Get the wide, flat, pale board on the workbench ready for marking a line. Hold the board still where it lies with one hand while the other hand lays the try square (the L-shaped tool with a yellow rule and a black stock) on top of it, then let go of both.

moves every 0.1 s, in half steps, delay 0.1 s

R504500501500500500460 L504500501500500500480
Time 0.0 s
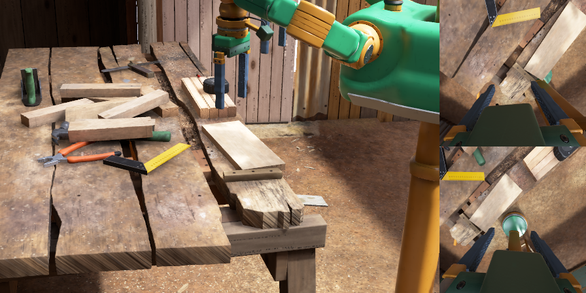C523 R536601646500600500555500584080e579551671 L509614580500600500554500584080e544563543

R499506504498500502460 L496506497502500502500
R493514509495500503460 L483514493505498509500
R484528514493500507460 L463526490508496515500
R475542521490500511460 L443538488511494520500
R466554525488500514500 L426548493511494524500
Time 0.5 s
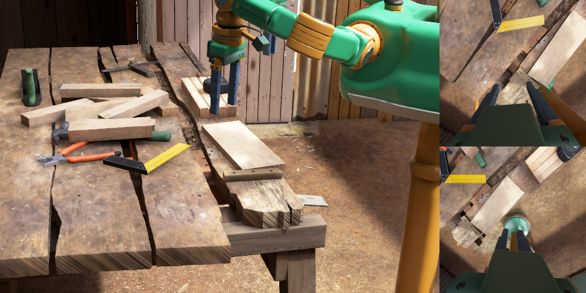C523 R533606648497600496555505584009e579553674 L503618578493600505553499585060e543568541

R461560529485500516500 L415552502510494526500
R461566531485500518500 L411550513511496524500
R463570529485500518500 L414548522509496520500
R464572527485500518500 L415548528508494517500
R466572525485500516500 L415546538506496513500
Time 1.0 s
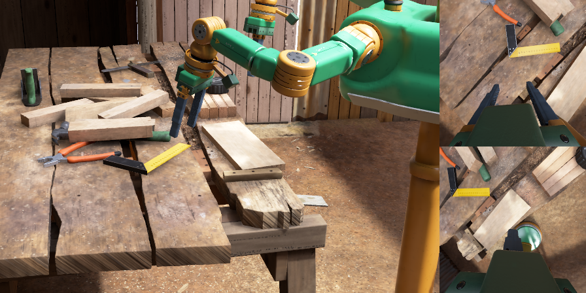C523 R522624655483597483553524582000e579563687 L480632581474595516549499587060e537586543

R470574524485500516500 L418542546502498510500
R473576520485502516500 L423538553501498510500
R477572517488502514500 L429532554501498508500
R482564513490500513500e497548508 L434528551501498506500
R487552508492500511500e501534504 L447522543
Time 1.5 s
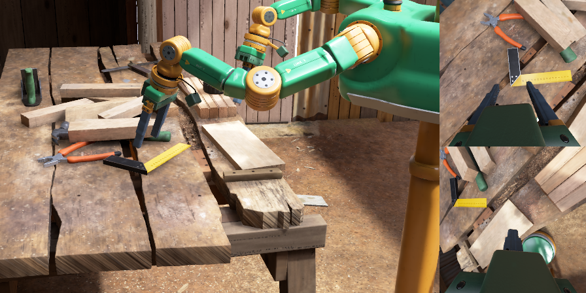C523 R514644661470591471548541577000e579578695 L458642594468593518547499588060e525600563

R493536507495502507500e498530502 L465514531499500504500
R499520504e500520500 L481508519
R504508501500500502500
R504500501
hold
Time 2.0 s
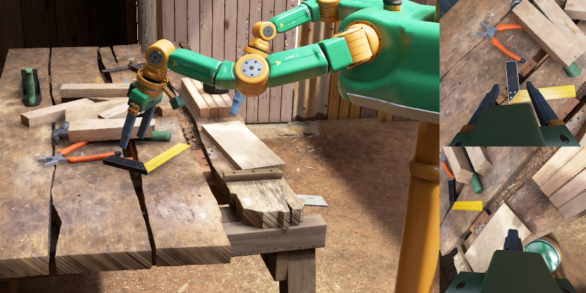C523 R512651662466588468546546576000e579584696 L450645600466592518547500588060e520598576

hold
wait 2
R506498499 L508498501
hold
L508498499
hold
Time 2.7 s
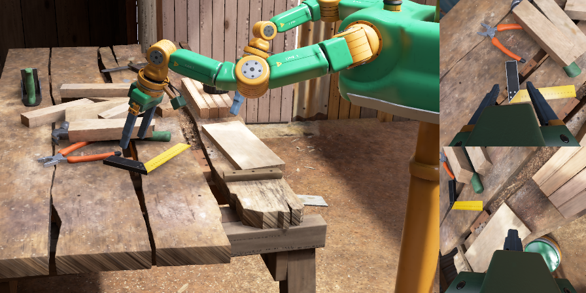C523 R512651662466588468547546576000e579584696 L450645600466592518547500588060e520598575

hold
R504510501 L504510501
R504522501 L504522501
R504522501 L504538501
R504516501 L504548501500498502500
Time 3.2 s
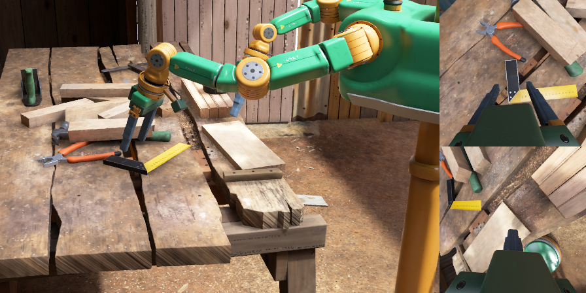C523 R512653662466588468546546576000e579585696 L451648599466592518547500588060e520599575

R504514501 L504548501
R504512501 L504540503
R502506500 L504528501
L504518501
L506508501
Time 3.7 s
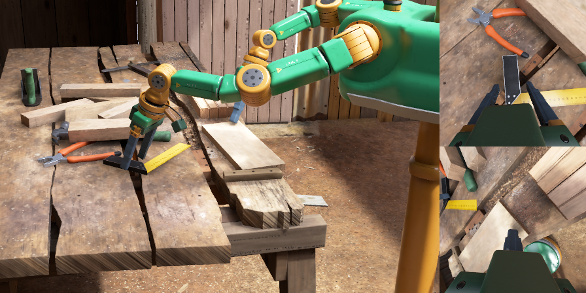C523 R512657662466588468546546576000e579587695 L450659600465592518546500589060e521603577

L506502501
hold
L504498501500500500460
L504498501500500500460
L504498501500500500460
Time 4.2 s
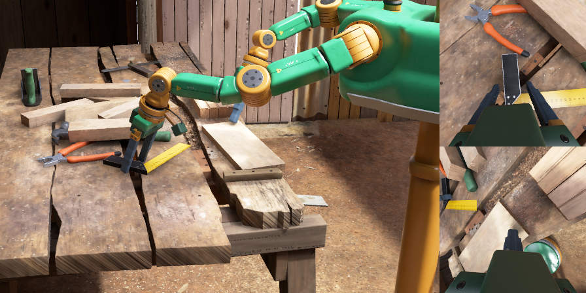C523 R512657662466588468546546576000e579587695 L450661600465592518546500589052e521604578

L506498499500500500464
L506496499
L506486499
L504472501
L504458501
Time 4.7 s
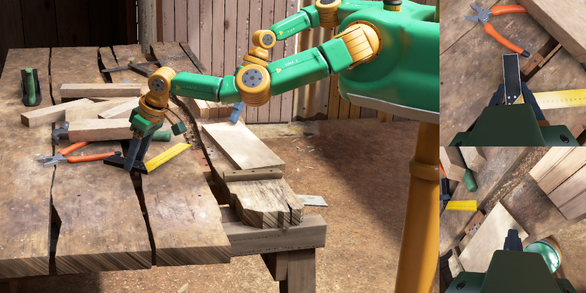C523 R512657662466588468547546576000e579587695 L450660600465592518546500589036e521603577

L506452501
L506458501
L506470501
L506484501
hold
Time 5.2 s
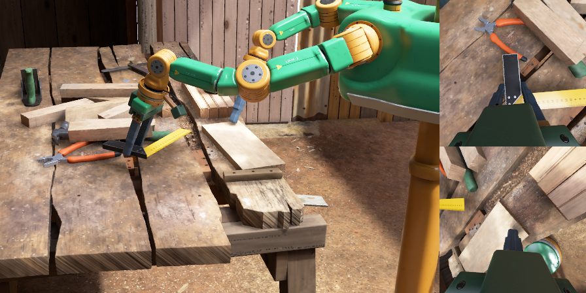C523 R512657662466588468547546576000e579587695 L450650600465592518546500589036e521600576

hold
R504502499
R504506499
hold
L504498501
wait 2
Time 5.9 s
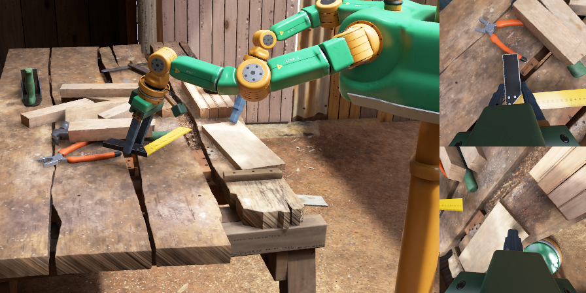C523 R512657662466588468546546576000e579588695 L450649600465592518546500589036e520600576

L511484506500506500500
L520470513500516500500
L535464525502532500500
L547466535502546498500
L555480538502556498500
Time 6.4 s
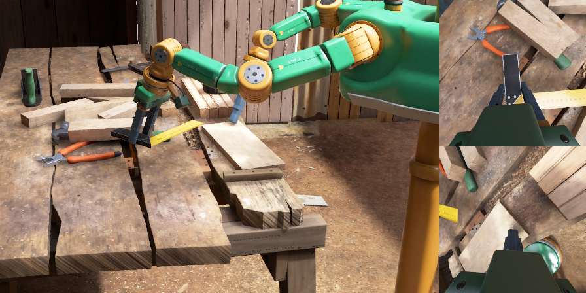C523 R512657662466588468546546576000e579588695 L455643603468592523561501580036e521600573

L559494541502560498500
L561500541502562498500
L561500541502564498500
L561502539500564498500
L563502540500564498500
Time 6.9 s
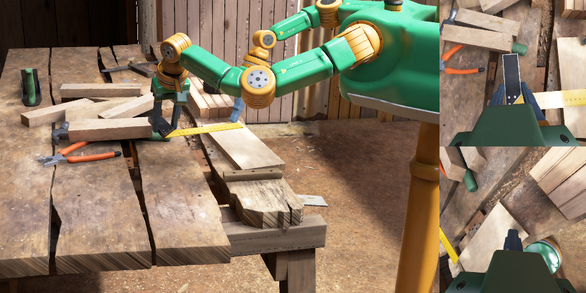C523 R512657662466588468546546576000e579588695 L470642614486592537594500535036e522602570

L563502540502564498500
L563500538502564498500
L563500538502564498500
L561500535500562498500
L561500535500562498500
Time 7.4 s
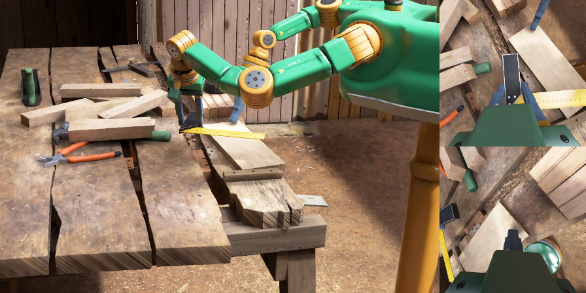C523 R512657662466588468546546576000e579588695 L487643624508592538597500477036e522603573

L559500535500562498500e494492529
L560500533502564498500e492486529
L558500533502562498500e491484531
L558500533500562498500e493480535
L556504531500560498500e494482538
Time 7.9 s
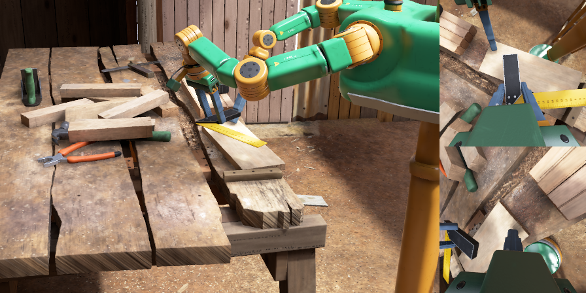C523 R512657662466588468546546576000e579588695 L502644633528592527569500427036e520601581

L554522530500556500500
L550540528500548500500
L538550520500530498500
L521548509
L510538503
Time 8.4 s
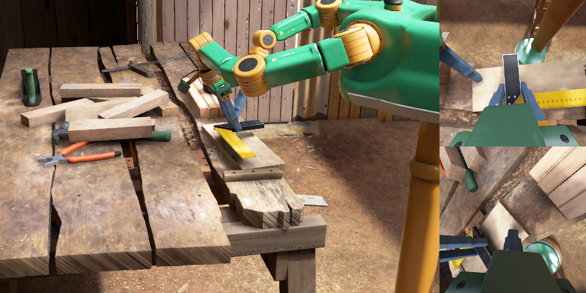C523 R512657662466588468546546576000e579588695 L514653640537592513534500406036e521602590

L504524501500500502500
L502510500
hold
hold
L500502500
L502498500500500500521
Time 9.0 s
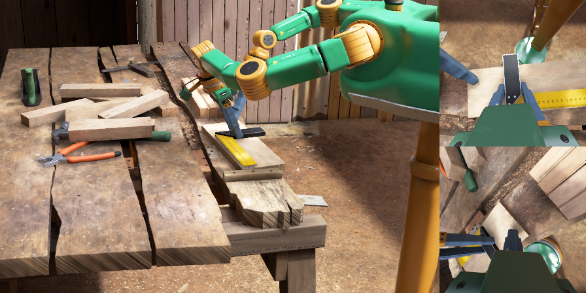C523 R512657662465588468546546576000e579588695 L515657640537592513534500406036e522605591

hold
hold
hold
L502496498
L502484498
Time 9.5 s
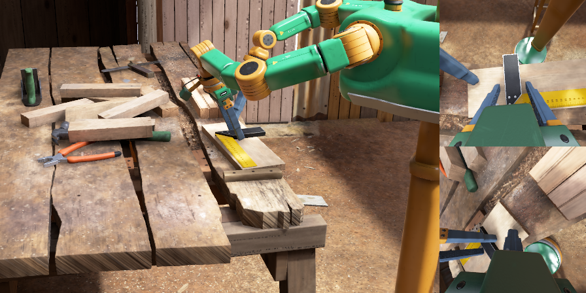C523 R512657662466588468546546576000e579588695 L515657640537592513534500406057e522605591

R506504501 L500470498
R506492503 L501452494
R507476507 L501436490502500500524e486462488
R506452511 L502430484e485452480
R508436513500500500540 L501434480e489452482
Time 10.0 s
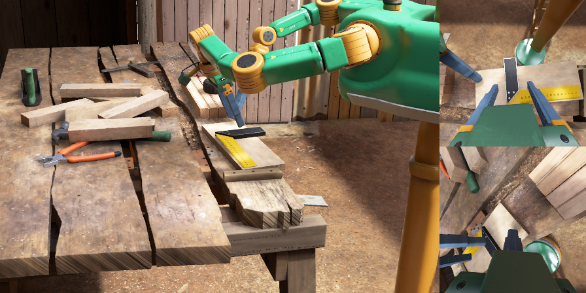C523 R512654663466588468547546576000e579586696 L514645639536592514534501406076e520600589

R506432515500500500540 L503450482e491462491
R504436515500500500540 L502468488e497478495
R504450513500500500540 L501484494e498488502
R505468509500500500540
R504484503
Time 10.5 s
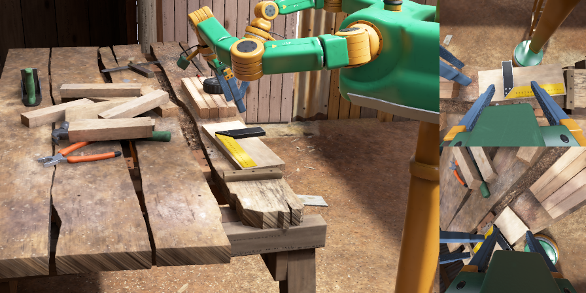C523 R513638667466588468547546576069e582578698 L514635635536592513534500406080e518592585

hold
hold
hold
hold
hold
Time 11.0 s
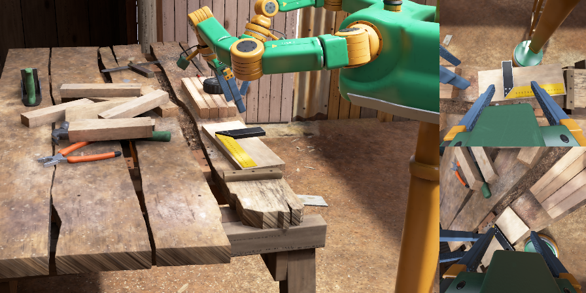C523 R513637667466588468547546576079e583577699 L514635635537592513534500406080e518591585

hold
hold
hold
hold
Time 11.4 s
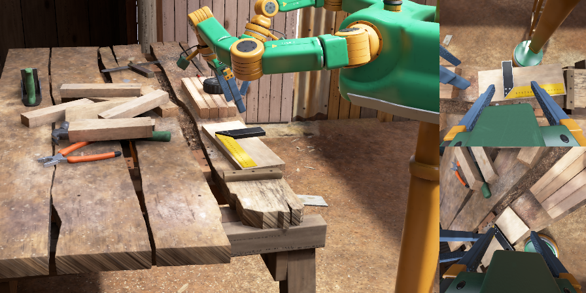C523 R513637667466588468547546576079e583577699 L514635635537592513534500406080e518591585

hold
hold
hold
hold
hold
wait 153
done
